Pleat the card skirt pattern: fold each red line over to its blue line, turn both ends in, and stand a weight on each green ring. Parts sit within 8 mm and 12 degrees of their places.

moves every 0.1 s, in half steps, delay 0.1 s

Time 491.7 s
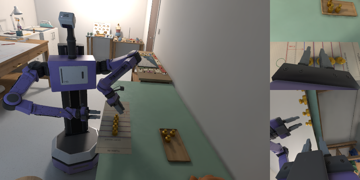C527 R453677495600500505500600500030e327643464 L495656480560580493488500401032e505581549

R494502612 L642498447499492499500
R494502620 L643500449499492499500
R494500620 L644500446499492499500
R493500602 L644500446499492499500
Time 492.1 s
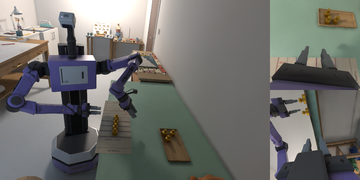C527 R451677511600500505500600500030e330648466 L517655472560580496492500400043e507584550

R496500578 L644500446499492499500
R497500547 L644500446499492499500
L642498444499492499500
L639498447499492499500
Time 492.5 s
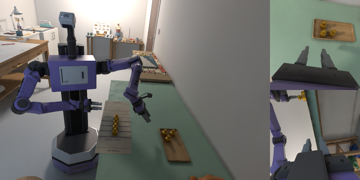C527 R451677524600500505500600500030e335653469 L539656464560580499497501400043e508589545

L632500448499492499500
L609500459
L580500469499496499500
L547500481
